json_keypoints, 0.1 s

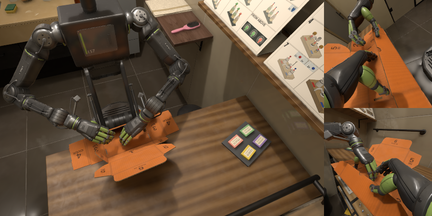R 438 -71 890, 7 67 -74, 82 39 43, 47, tips 20 17 124, 21 76 125, 4 81 125, -13 80 122, -28 82 110. L 460 37 834, 1 -3 -100, -13 99 -3, 96, tips 15 15 121, 21 -109 122, 4 -109 124, -13 -110 120, -28 -108 100. Base. Camera 963 -26 1734, -55 23 -81, 35 93 3
{"right": {"points": [429.5, -150.9, 979.2, 410.7, -83.6, 876.1, 465.0, -57.8, 904.5], "thumb": [19.5, 17.2, 124.4], "index": [20.8, 76.4, 125.3], "middle": [3.9, 81.2, 124.9], "ring": [-12.8, 80.2, 121.7], "little": [-27.6, 82.3, 109.5]}, "left": {"points": [458.5, 40.5, 953.7, 452.2, 94.3, 831.9, 467.2, -20.7, 835.6], "thumb": [15.3, 15.1, 121.4], "index": [21.4, -109.1, 122.4], "middle": [3.9, -108.8, 124.2], "ring": [-12.5, -109.8, 119.9], "little": [-28.4, -108.0, 99.9]}, "base": [0.0, 0.0, 0.000]}

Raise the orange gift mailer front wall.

{"right": {"points": [415.7, -155.5, 979.2, 408.6, -92.5, 873.2, 458.7, -73.6, 897.4], "thumb": [14.5, 14.3, 124.4], "index": [20.8, 79.4, 125.3], "middle": [3.9, 79.2, 124.9], "ring": [-12.8, 80.3, 121.7]}, "left": {"points": [458.5, 38.9, 935.6, 450.0, 95.9, 815.5, 464.8, -19.1, 815.8], "thumb": [14.4, 12.3, 122.1], "index": [21.5, -108.8, 122.0], "middle": [2.9, -114.8, 124.2], "ring": [-12.5, -109.3, 119.8], "little": [-28.3, -107.4, 100.6]}, "base": [0.1, -0.1, 0.000]}
